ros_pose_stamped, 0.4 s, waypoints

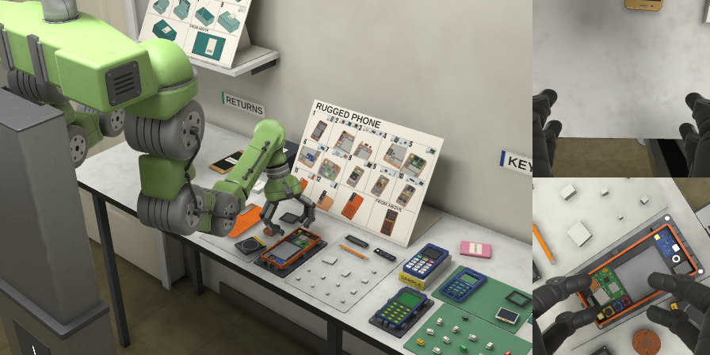R 497 -143 69, -2 -29 -96, -85 50 -14, 52, tips 18 -35 137, 18 33 134, -18 33 133, -18 -33 133. L 531 357 164, 0 0 -100, 0 -100 0, 126, tips 18 74 147, 18 -74 147, -18 -74 147, -18 74 147. Base. Camera -617 -1088 1077, 63 59 -50, 66 -75 -3
right_pose: {position: {x: 0.4968, y: -0.1434, z: 0.0690}, orientation: {x: 0.484, y: -0.863, z: 0.124, w: 0.080}}
right_gripper: {position: 0.0519}
right_thumb: {thumb_x: 0.0184, thumb_y: -0.0352, thumb_z: 0.1365}
right_index: {index_x: 0.0184, index_y: 0.0328, index_z: 0.1338}
right_middle: {middle_x: -0.0184, middle_y: 0.0330, middle_z: 0.1333}
right_ring: {ring_x: -0.0184, ring_y: -0.0328, ring_z: 0.1332}
left_pose: {position: {x: 0.5315, y: 0.3571, z: 0.1641}, orientation: {x: 1.000, y: 0.000, z: -0.001, w: 0.000}}
left_gripper: {position: 0.1261}
left_thumb: {thumb_x: 0.0184, thumb_y: 0.0740, thumb_z: 0.1466}
left_index: {index_x: 0.0184, index_y: -0.0741, index_z: 0.1465}
left_middle: {middle_x: -0.0184, middle_y: -0.0741, middle_z: 0.1465}
left_ring: {ring_x: -0.0184, ring_y: 0.0741, ring_z: 0.1465}
base: {forward: 0.0000, left: 0.0000, turn_left: 0.000}

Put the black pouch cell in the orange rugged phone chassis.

right_pose: {position: {x: 0.4803, y: -0.1126, z: 0.0684}, orientation: {x: 0.742, y: -0.656, z: 0.127, w: 0.055}}
right_gripper: {position: 0.0527}
right_thumb: {thumb_x: 0.0184, thumb_y: -0.0341, thumb_z: 0.1346}
right_index: {index_x: 0.0184, index_y: 0.0345, index_z: 0.1336}
right_middle: {middle_x: -0.0184, middle_y: 0.0338, middle_z: 0.1335}
right_ring: {ring_x: -0.0184, ring_y: -0.0336, ring_z: 0.1334}
left_pose: {position: {x: 0.5317, y: 0.3569, z: 0.1640}, orientation: {x: 1.000, y: 0.000, z: -0.001, w: 0.000}}
base: {forward: 0.0001, left: 0.0000, turn_left: 0.000}
